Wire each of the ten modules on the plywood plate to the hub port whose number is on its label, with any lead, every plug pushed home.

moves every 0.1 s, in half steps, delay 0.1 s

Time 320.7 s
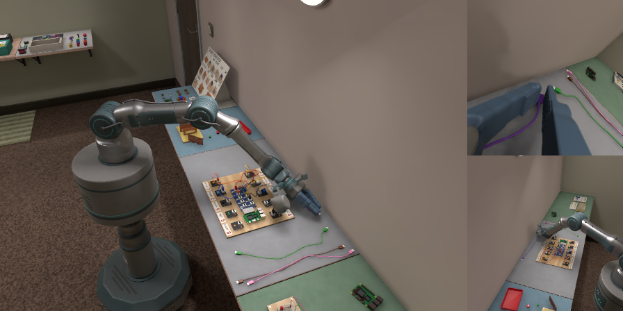C536 R577757505570544444448478418009e462664551

R465426505507506504500
R453412507509508505500
R447402512508510507500
R441400518508510507500
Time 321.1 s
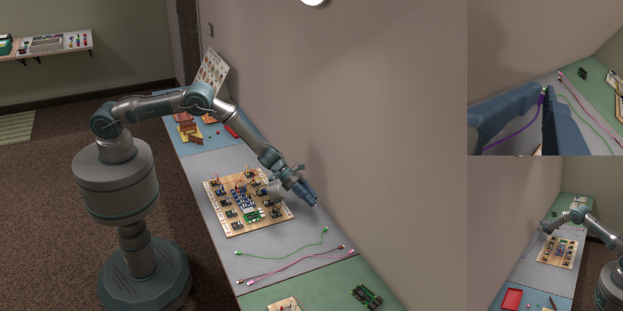C536 R571744505567548443446479419009e458648552

R437402523510510508500
R434406528510510508500
R434408533509512510500
R432412540509512510500
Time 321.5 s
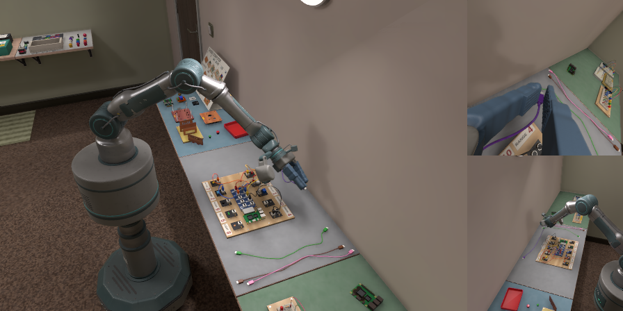C536 R559724509561555442441482421009e448626556

R430414544512512508500
R428418550512512508500
R429422554511512510500
R430428559511512510500
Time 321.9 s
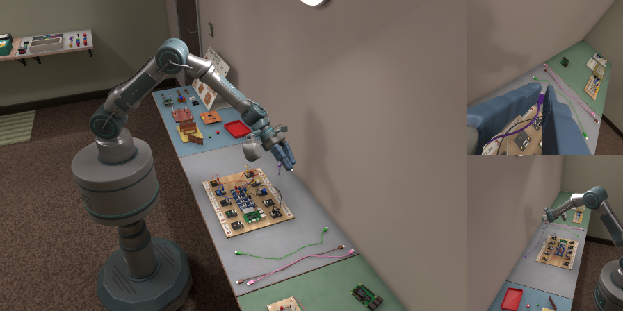C536 R546708518553562442436484425009e436610561

R428430562511512510500
R428434569513514511500
R429438573513514511500
R430444578515514511500
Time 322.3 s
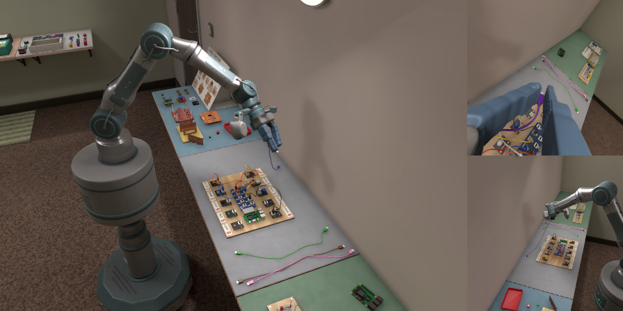C536 R532694530544569443431486429009e423598566

R429446579515516511500
R430448584517518512500
R432454589518518515500
R435458594520518515500
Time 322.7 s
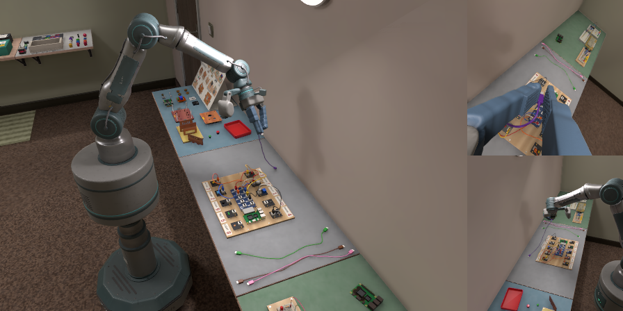C536 R518684545533578446425487435009e412591571

R436462597520520515500
R437466599520520515500
R438470602522520516500
R442476605521522518500
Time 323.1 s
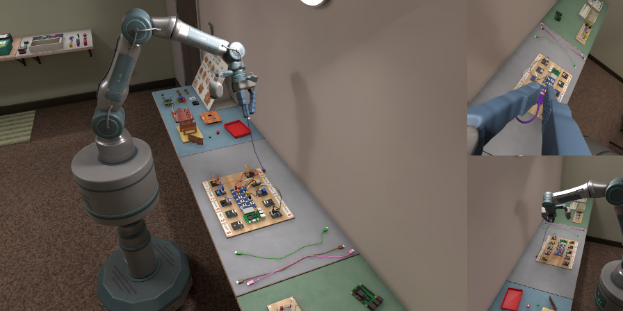C536 R506676564519587454418488444009e406588575

R445480606521522518500
R448488611521522518500
R448492609522522516500
R452498604522520516500
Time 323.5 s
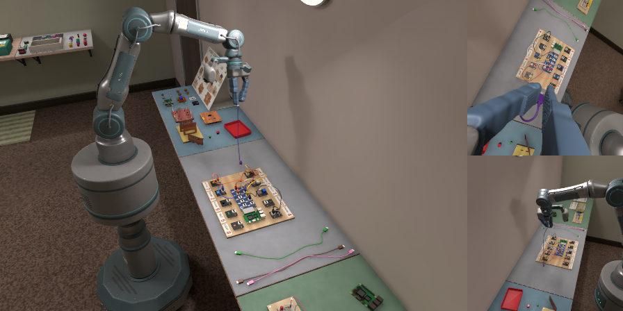C536 R495673584503593465412486454009e405589580

R458502593521518513500
R465508579517516512500
R470508564513514511500
R476508545510510508500
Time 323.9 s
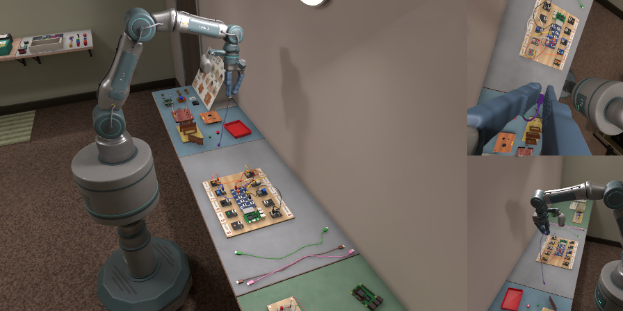C536 R487673603491597477409483464009e407590584

R484506528509506505500
R489502513
hold
hold
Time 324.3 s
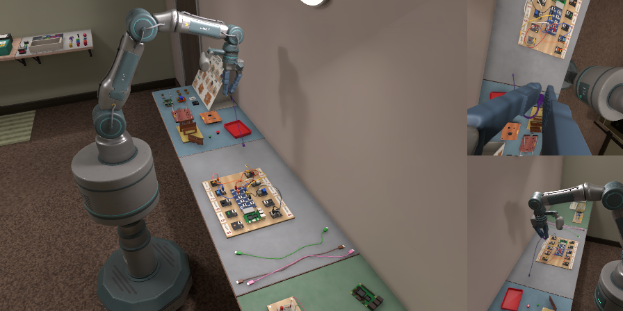C536 R484675609486597483408481467009e408591585

hold
hold
hold
hold
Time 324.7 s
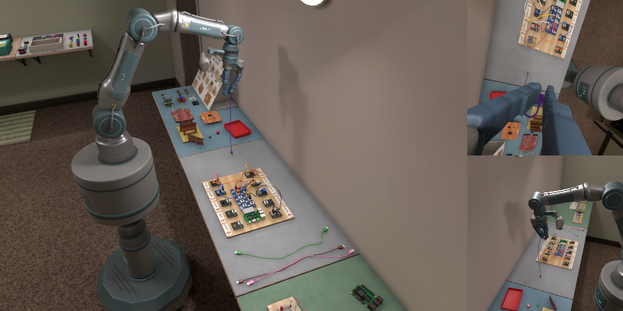C536 R484675610486598483408481467009e408591585

hold
hold
hold
hold
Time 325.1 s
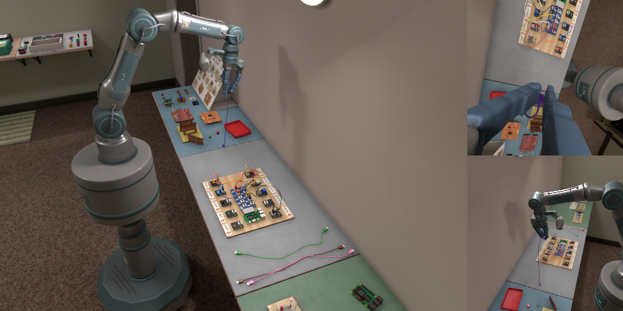C536 R484675610486598483408481467009e408591585

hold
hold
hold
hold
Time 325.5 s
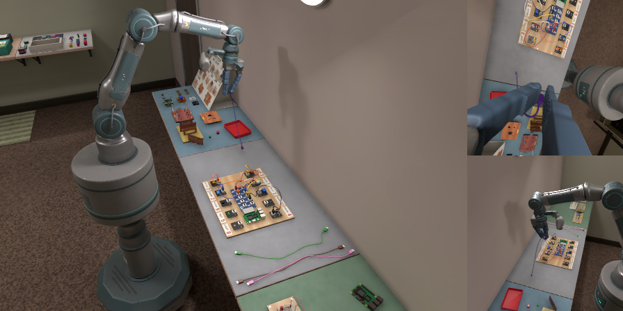C536 R484675610486598483408481467009e408591585

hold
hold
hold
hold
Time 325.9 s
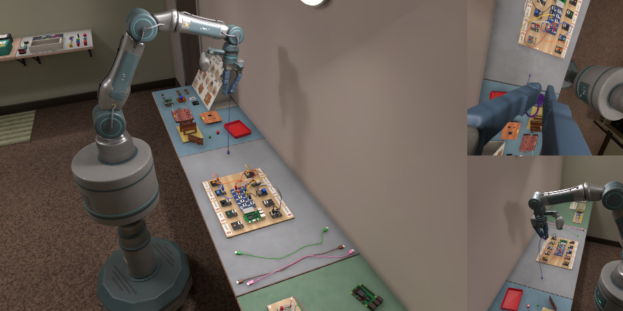C536 R484675610486598483408481467009e408591585

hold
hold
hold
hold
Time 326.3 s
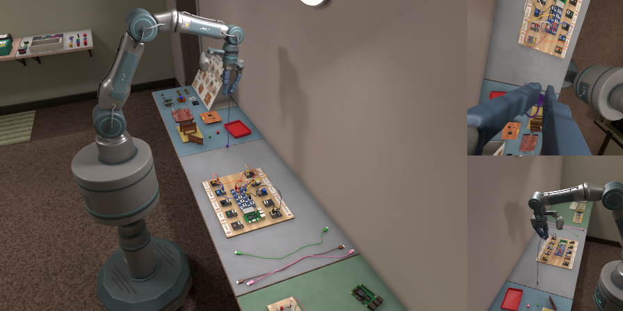C536 R484675610486598483408481467009e408591585

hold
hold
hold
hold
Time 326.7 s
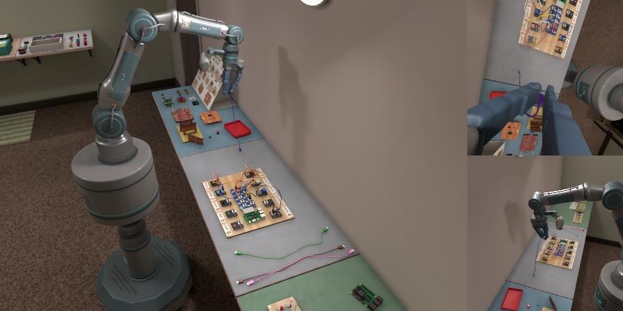C536 R484675610486598483408481467009e408591585

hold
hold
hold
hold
